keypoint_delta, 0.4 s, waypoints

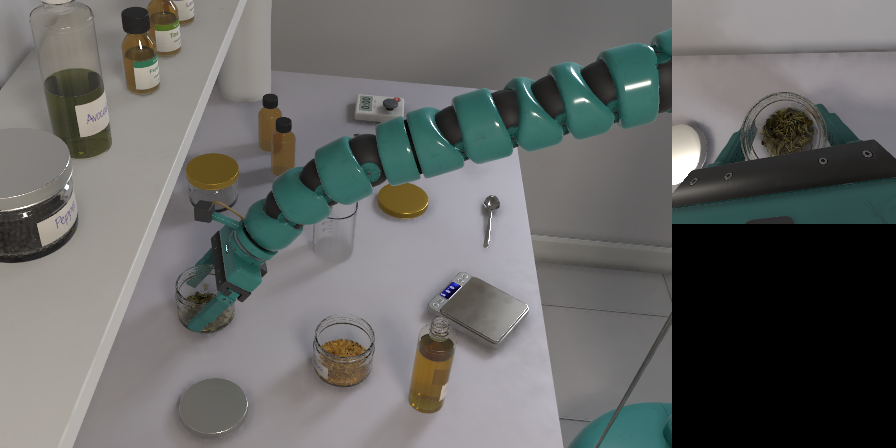R -163 874 851, -63 77 -12, -19 0 98, 83. Camera 1665, 3 64 77, 100 -5 0

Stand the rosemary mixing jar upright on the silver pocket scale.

R500400500498501514503500485
